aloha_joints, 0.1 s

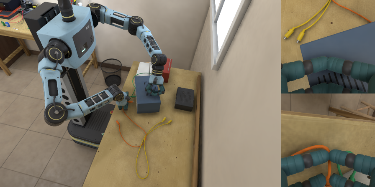R joints 42 58 -71 118 -111 58 133, 383 -122 15, 8 42 -90, -22 89 40, 0, tips 19 -6 110, 19 8 110, -19 9 109, -19 -10 109. L joints 81 8 -94 59 104 -54 47, 562 -91 106, 7 -52 -85, -100 -6 -4, 0, tips 19 4 108, 19 -6 109, -19 -5 105, -19 4 105. Torso joints 704. Base. Camera 654 -775 946, -16 62 -77, 96 28 2
[1.409, 0.132, -1.645, 1.033, 1.809, -0.948, 0.829, 0.00, 0.019, 0.004, 0.108, 0.019, -0.006, 0.109, -0.019, -0.005, 0.105, -0.019, 0.004, 0.105, 0.740, 1.018, -1.245, 2.065, -1.940, 1.011, 2.314, 0.00, 0.019, -0.006, 0.110, 0.019, 0.008, 0.110, -0.019, 0.009, 0.109, -0.019, -0.010, 0.109, 0.704, 0.000, 0.000, 0.000]

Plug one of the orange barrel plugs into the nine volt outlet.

[1.389, 0.134, -1.642, 1.022, 1.814, -0.937, 0.809, 0.00, 0.019, -0.007, 0.098, 0.019, 0.013, 0.091, -0.019, 0.010, 0.094, -0.019, -0.010, 0.094, 0.774, 0.972, -1.237, 2.009, -1.893, 1.068, 2.299, 0.00, 0.019, -0.003, 0.107, 0.019, 0.004, 0.108, -0.019, 0.006, 0.107, -0.019, -0.008, 0.108, 0.703, 0.000, 0.000, 0.000]
